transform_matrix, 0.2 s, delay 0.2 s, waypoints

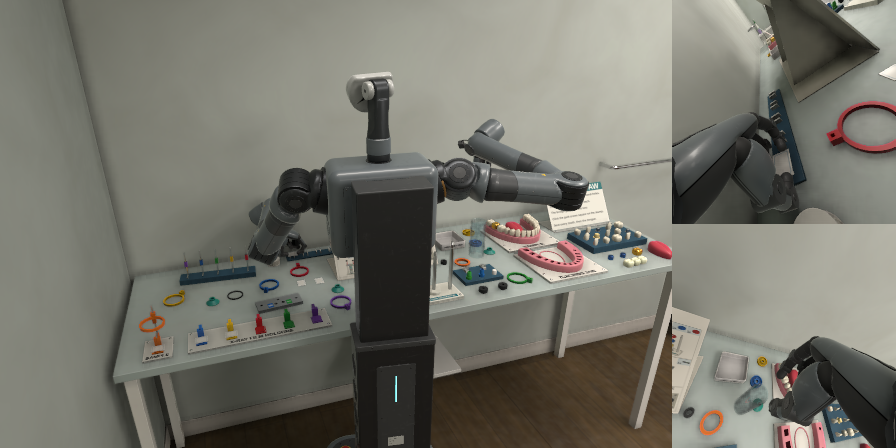R 419 -431 1182, 0 1 -100, 95 -32 0, 17, tips 17 23 124, 26 69 125, 6 44 75, -13 40 67. L 582 254 865, 0 -2 -100, -30 95 -2, 18, tips 17 -22 108, 26 -69 109, 6 -44 68, -13 -40 60. Base. Camera -1190 234 1754, 91 -8 -40, -11 -99 -4
right matrix: 0.322 0.947 0.004 0.419 0.947 -0.322 0.012 -0.431 0.012 0.000 -1.000 1.182; gripper: 0.017; thumb: 0.017 0.023 0.124; index: 0.026 0.069 0.125; middle: 0.006 0.044 0.075; ring: -0.013 0.040 0.067
left matrix: -0.953 -0.301 -0.004 0.582 -0.301 0.953 -0.024 0.254 0.011 -0.022 -1.000 0.865; gripper: 0.018; thumb: 0.017 -0.022 0.108; index: 0.026 -0.069 0.109; middle: 0.006 -0.044 0.068; ring: -0.013 -0.040 0.060
base: 0.000 0.000 0.000

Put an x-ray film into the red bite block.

right index: 0.026 0.068 0.125; ring: -0.013 0.040 0.066
left matrix: -0.953 -0.302 -0.003 0.582 -0.302 0.953 -0.025 0.254 0.011 -0.023 -1.000 0.884; gripper: 0.014; thumb: 0.018 -0.023 0.107; index: 0.026 -0.065 0.108; middle: 0.006 -0.045 0.066; ring: -0.013 -0.042 0.058
